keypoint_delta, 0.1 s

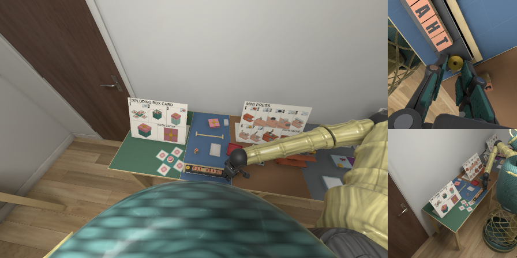R 207 773 265, 0 100 0, 82 0 58, 25. Base. Camera 823, 0 78 62, 100 0 0

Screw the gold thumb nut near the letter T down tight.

R505499505505501479493500522
